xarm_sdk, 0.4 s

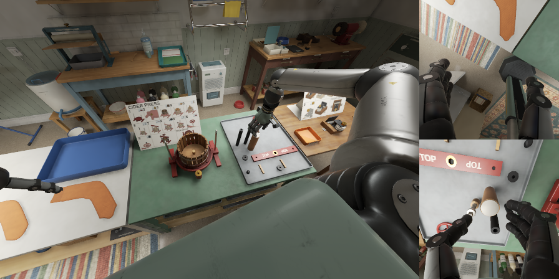R 510 -500 994, 0 0 -100, -5 100 0, 59, tips 0 -39 145, 23 38 147, 0 38 147, -23 38 146. L 406 387 1218, -6 20 -98, 24 -95 -21, 126, tips 0 76 145, 23 -74 147, 0 -74 147, -23 -74 147. Base. Head -24 52. Camera 138 -17 1595, 55 -26 -79, -41 -91 1
right.set_servo_cartesian([510.4, -500.5, 994.4, -179.8, 0.3, -177.0])
right.set_gripper_position(399)
right.move_thumb(0.0, -39.2, 144.9)
right.move_index(23.0, 37.8, 146.6)
right.move_middle(0.0, 37.8, 146.8)
right.move_ring(-23.0, 37.8, 146.4)
left.set_servo_cartesian([406.3, 386.5, 1217.7, -168.1, 0.6, 14.1])
left.set_gripper_position(850)
left.move_thumb(0.0, 75.7, 144.9)
left.move_index(23.0, -74.1, 146.5)
left.move_middle(0.0, -74.1, 146.5)
left.move_ring(-23.0, -74.1, 146.5)
base.move(0.0, 0.0, 0.0)
head.move(-24.0, 51.9)

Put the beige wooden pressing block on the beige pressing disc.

right.set_servo_cartesian([510.5, -499.4, 976.6, -179.8, 0.3, -177.0])
right.set_gripper_position(401)
right.move_thumb(0.0, -39.3, 144.9)
right.move_index(23.0, 37.8, 146.7)
right.move_middle(0.0, 38.5, 146.8)
right.move_ring(-23.0, 37.7, 146.5)
left.set_servo_cartesian([406.1, 386.9, 1217.7, -168.1, 0.6, 14.1])
base.move(0.0, -0.1, 0.0)
